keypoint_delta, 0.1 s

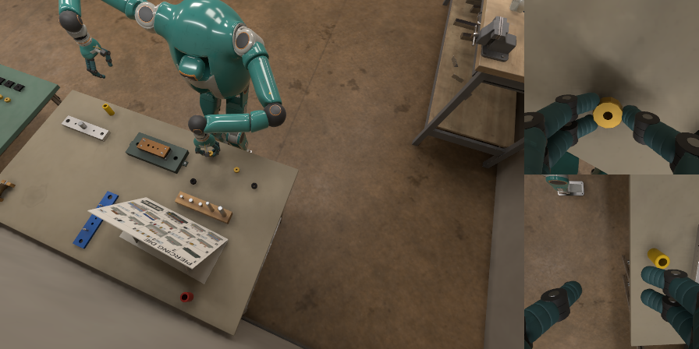R -737 915 931, -1 100 -1, -38 -1 -93, 53, tips 0 -36 145, 12 34 146, -12 34 146. L -271 1100 593, -1 100 1, -98 -1 -21, 19, tips 0 17 145, 12 -19 146, -12 -19 147. Base. Camera 1983, -2 92 40, 100 2 0

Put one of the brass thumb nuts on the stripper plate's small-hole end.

R500500500501500504498500496t500500500i500501500m500501500 L494486499516500502485500498t500495498i500503499m500504499 B500500500
